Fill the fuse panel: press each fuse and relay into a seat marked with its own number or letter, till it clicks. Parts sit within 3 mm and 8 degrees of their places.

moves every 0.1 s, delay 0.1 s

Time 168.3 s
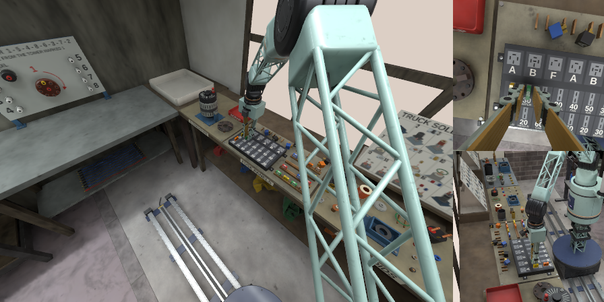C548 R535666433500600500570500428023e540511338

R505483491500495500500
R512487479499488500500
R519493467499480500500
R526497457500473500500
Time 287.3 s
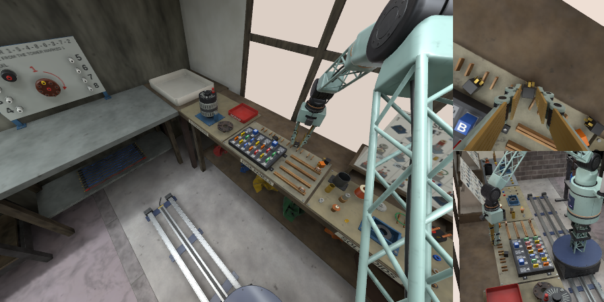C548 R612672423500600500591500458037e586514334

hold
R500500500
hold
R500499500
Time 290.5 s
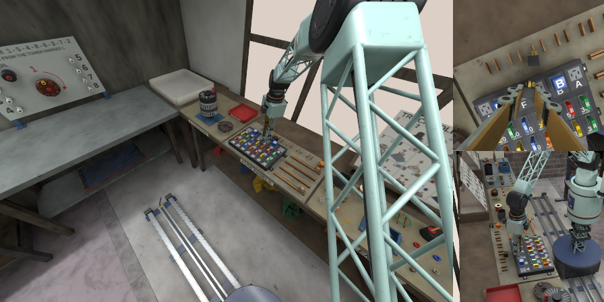C548 R563664432500600500524500403026e556510337

hold
hold
hold
R500499500
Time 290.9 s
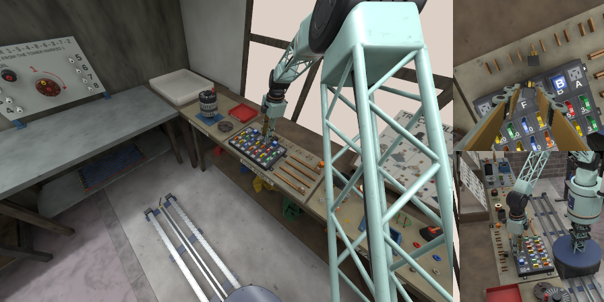C548 R563664432500600500524500403042e556510337

R500495500
R499489500501500498500
R498483499502500492500
R496480498504500485500
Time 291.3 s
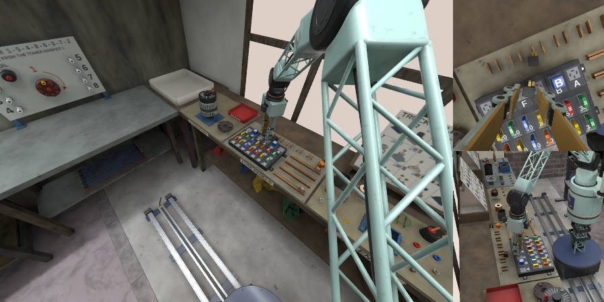C548 R563661432502600501524500403042e556509336

R494484498505500479500
R493489498505500475500
R492497499505500475500
R493502499505500476500
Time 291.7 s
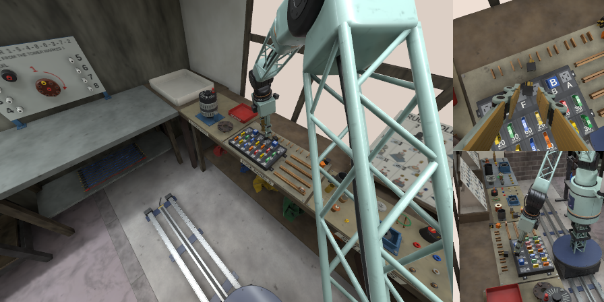C548 R561655431530595508524500403042e543502332

R495505500504500481500
R497507500503500489500
R499505500
hold
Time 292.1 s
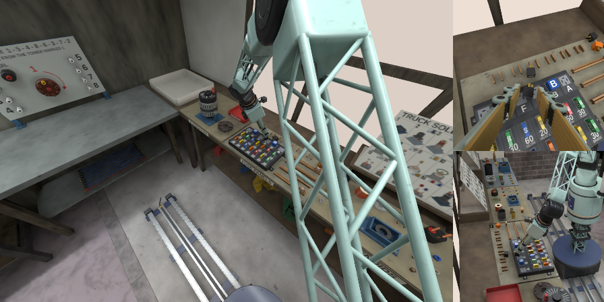C548 R559657431549586513524501403042e530505333

R500501500
hold
hold
hold
R500503499500499499500
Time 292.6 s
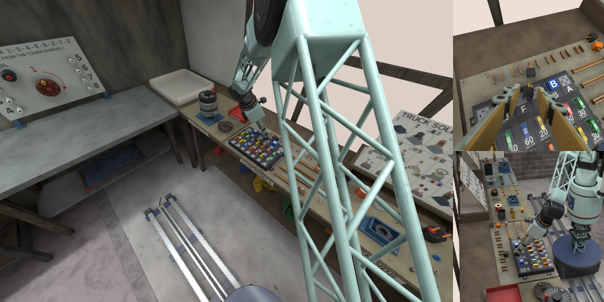C548 R559657431550586513524500403042e529506333

R501507499
R500512500500499500500
R500514501
R500514500
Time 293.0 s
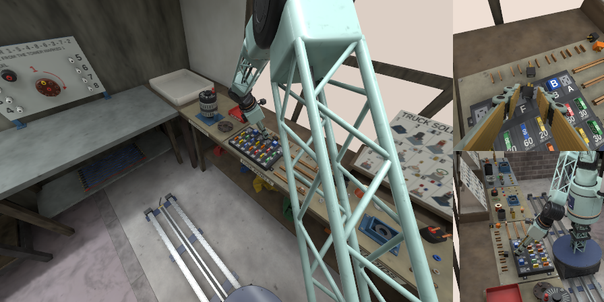C548 R559660431550586513525500403042e529507334

R500513500
R500509500
R500506500500500500460
R500502500500500500460
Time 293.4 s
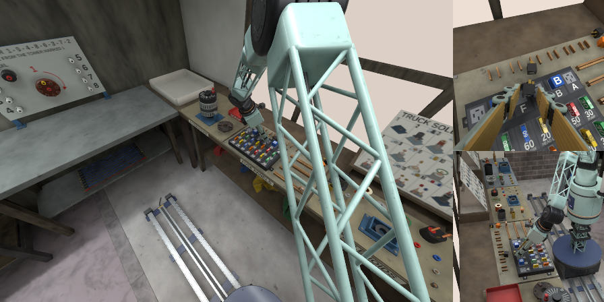C548 R559665431550586513525500403042e529510336

R500501500500499500460
hold
hold
hold
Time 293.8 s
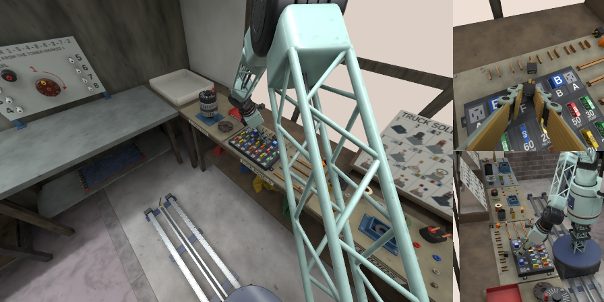C548 R559666431550586514526500403027e529511336

R500499500
R500494500500501501500
R501488499500501502500
R505479496502504507500
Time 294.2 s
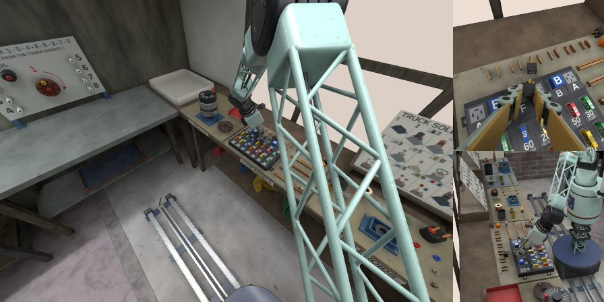C548 R559665431550586514526500403026e529510336

R509473493504507514500
R514473489505510521500
R516476487505512525500
R516482488505512525500
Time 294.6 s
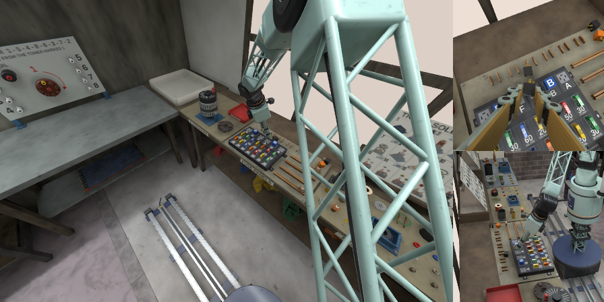C548 R562655428536592515516509402026e538498329

R514489489505511523500
R513495490505510522500
R513498490505510520500
R512498490505509519500
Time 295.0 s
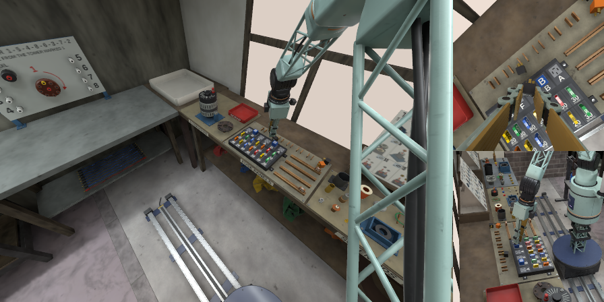C548 R569650423505598520493520402026e559487318

R511500491504508518500
R511501491504508518500
R511501491504509518500
R511500491505509517500
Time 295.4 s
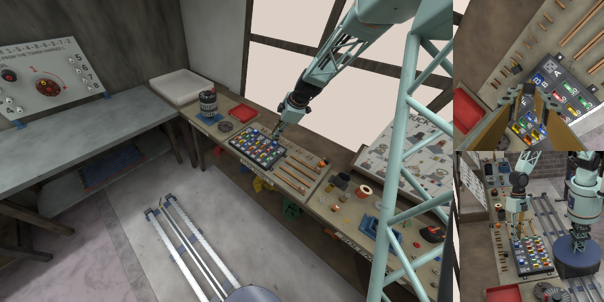C548 R573650419486596526477522405026e569486315

R511501491505508517500
R511502489505508518500
R512503489505509520500
R511503489505510521500
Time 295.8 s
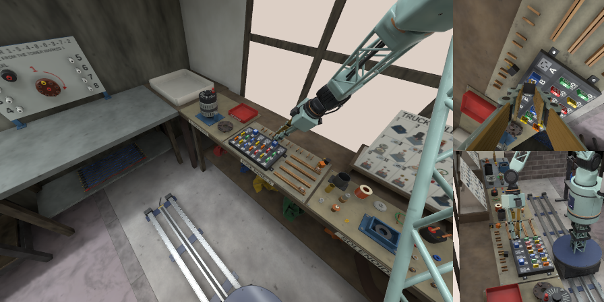C548 R577650415468588535460521411026e581486312

R512507488506511523500
R514513486507512525500
R515517486508512526500
R513520487508511524500
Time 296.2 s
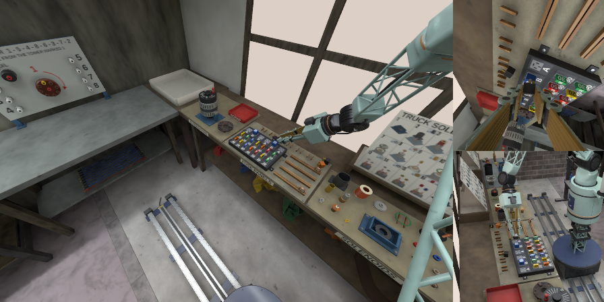C548 R582653410450572548440512421026e598492312

R510520490506509519500
R506516494503506512500
R503511497501502505500
R501505499
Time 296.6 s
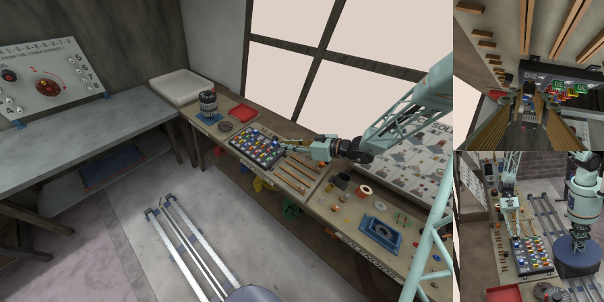C548 R586661406441552561428501430026e614507317

hold
hold
hold
R499502500
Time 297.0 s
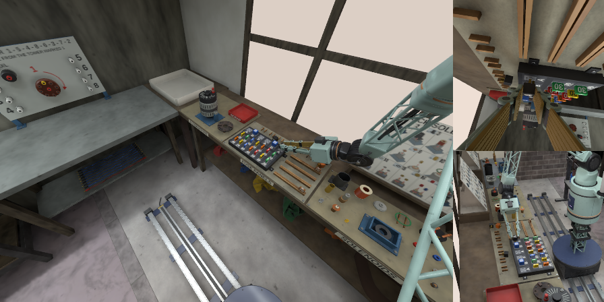C548 R587662406440552561428500430026e616508317

R499503501
R500505501
R500506500
R500508500
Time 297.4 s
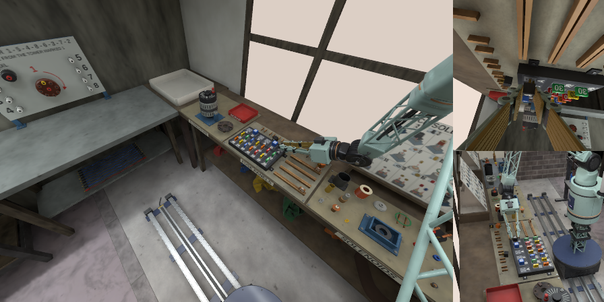C548 R587663406440552561428500430026e616509318

R500510500
R500512500
R500513500
R499515500
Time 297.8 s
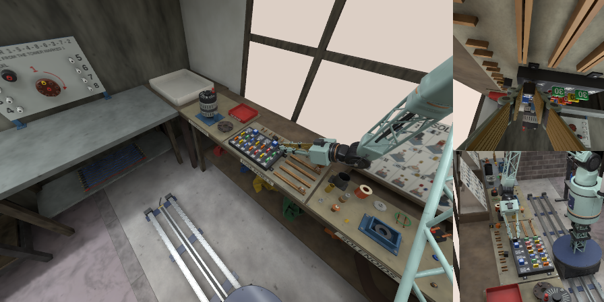C548 R587665406440551562429500430026e617512319

R499516500
R499513500
hold
hold
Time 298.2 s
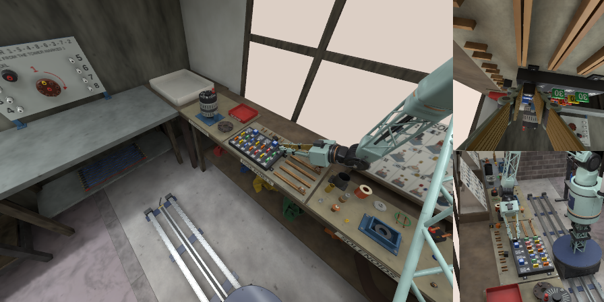C548 R587667406439550562428500430026e618513320

R499507501
R499501501498500498515
R499500500
hold
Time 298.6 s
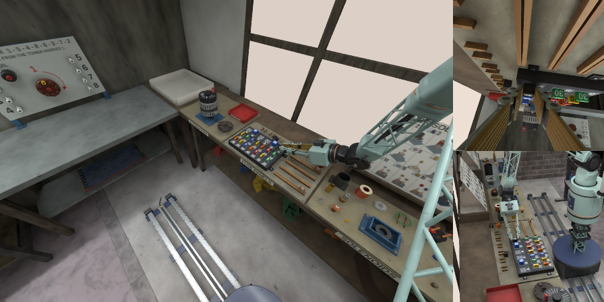C548 R587666406440551561429500430032e617512319

hold
R500499500
R500495500
R500490500
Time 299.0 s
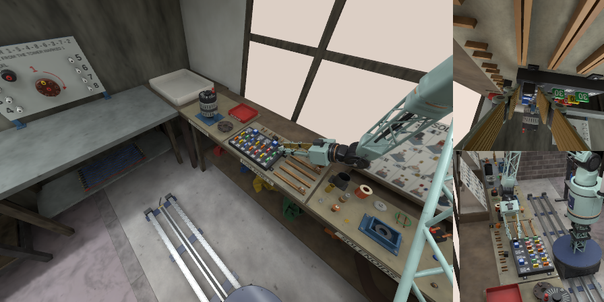C548 R587666406440552561428500430042e616511319

R500485500
R502483499
R509486496498496495500
R518492492496491490500
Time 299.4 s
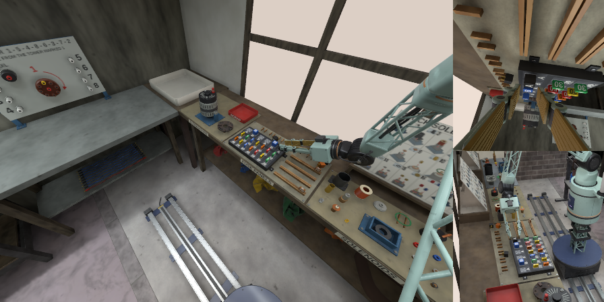C548 R587660405441553561429501430042e615507316

R528494489494487485500
R535496486493484481500
R537497485492482478500
R537498484491482477500
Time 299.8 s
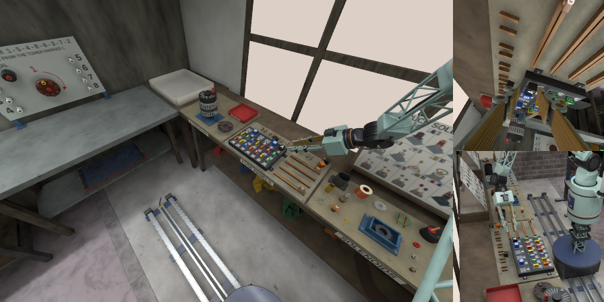C548 R600657400444570545446510417042e614499310

R537498485491482477500
R537498484491482476500
R537500484491482475500
R536503483491482475500
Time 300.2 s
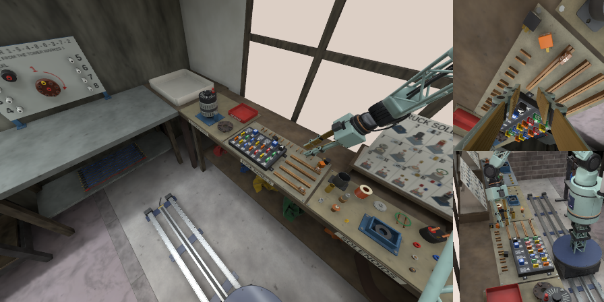C548 R616657393461589523473513404042e610493307

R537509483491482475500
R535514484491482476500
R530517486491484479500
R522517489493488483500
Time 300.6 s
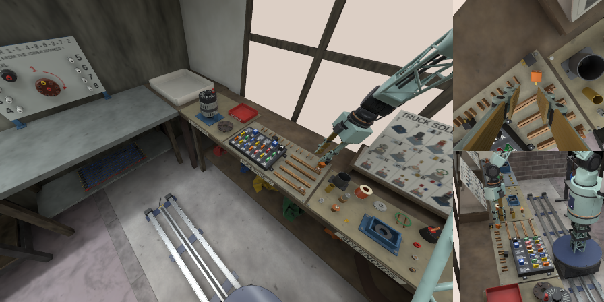C548 R633661386490599504505505400042e603492310

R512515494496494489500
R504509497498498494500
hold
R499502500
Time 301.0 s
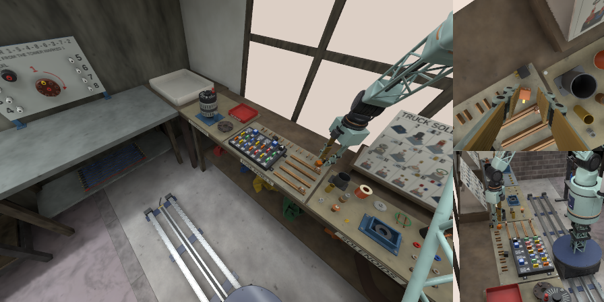C548 R636666384499600500511501401042e602494312

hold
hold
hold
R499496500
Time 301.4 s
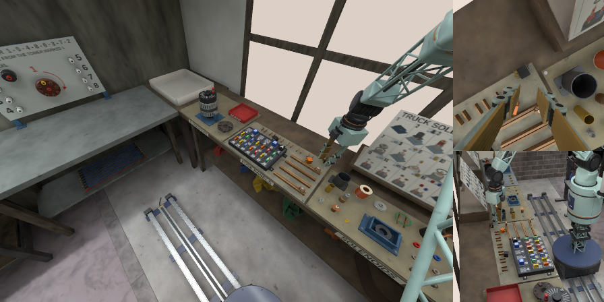C548 R636666384500600500511500401042e601494312

R497493502500501500495
R489494506500503500500
R481498512500506500500
R476501515500508500500
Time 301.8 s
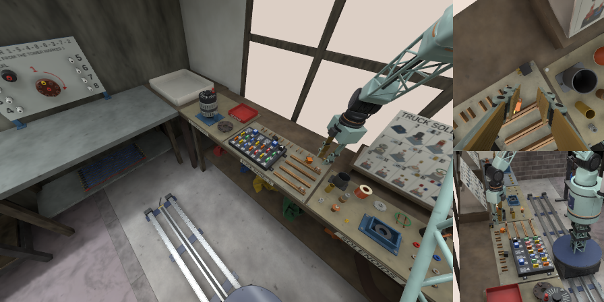C548 R633664386500600500508500400037e599493312

R476502514500508500500
R484505509500505500500
R493506504500502500500
R499504501
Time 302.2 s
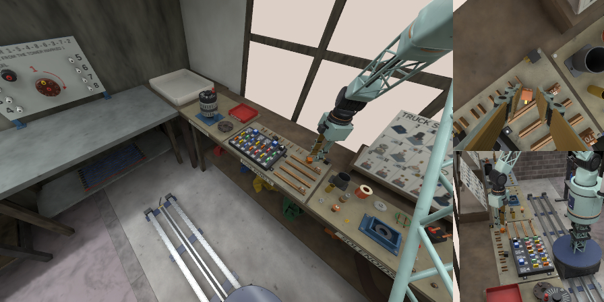C548 R625665391501600500499500400037e594494316

hold
R500500500
hold
hold
hold
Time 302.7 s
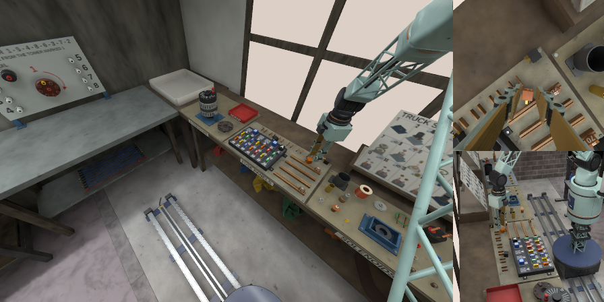C548 R624666391500600500498500400037e594494316

R500504500
R500508500
R501512500
R500511500
R500509501
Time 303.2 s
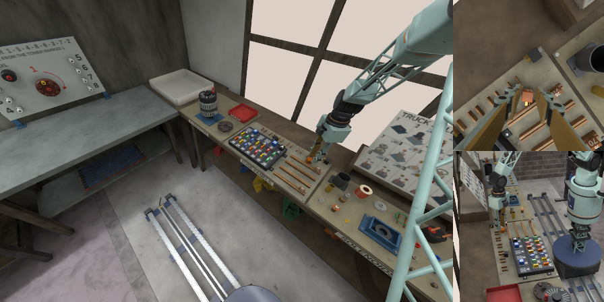C548 R624669391500600500498500400037e594496318

R500505501501501500463
R500503500
R500501499500500500500
hold
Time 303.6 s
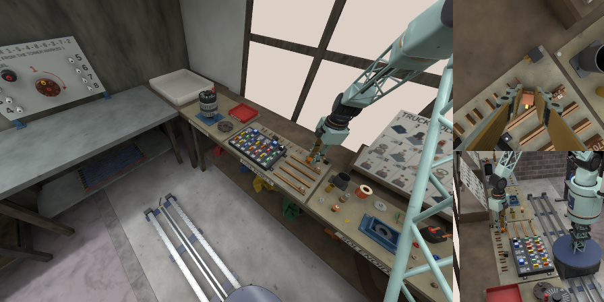C548 R624671391500600500497500400028e595498319

R500500500
hold
R500499500
R500495500
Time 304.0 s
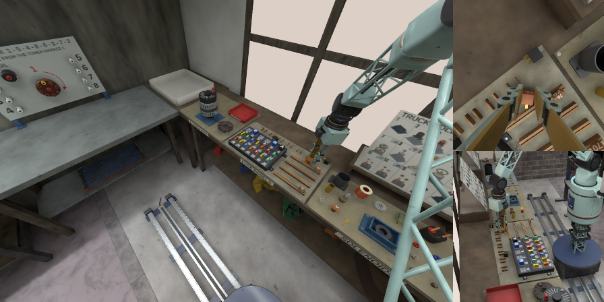C548 R624671391500600500498500400026e595498319

R500489500
R501481499500497500500
R503477497500493501500
R508478494499486501500
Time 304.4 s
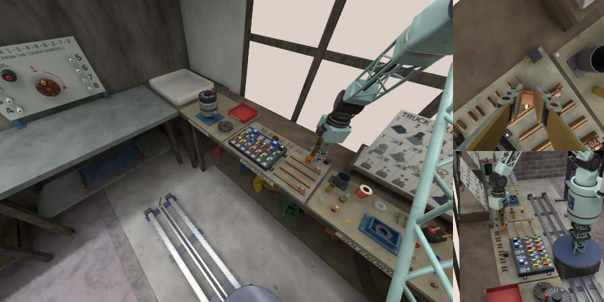C548 R625667391501600500500500400026e594495317

R512483491499478500500
R516491488500470500500
R518499487500466500500
R517508488499468500500
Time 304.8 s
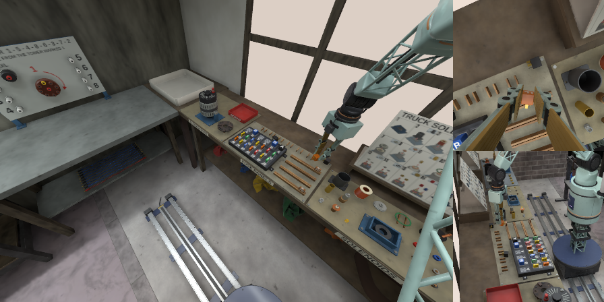C548 R629659387500600500531500405026e596490312

R514513489499472500500
R511517492500480499500
R506518495500488499500
R502514498
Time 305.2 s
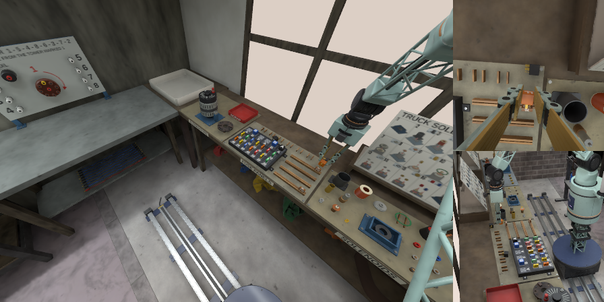C548 R635665382499600500566501425026e601492311

R501510500
R500508500
R499507500
R499505500
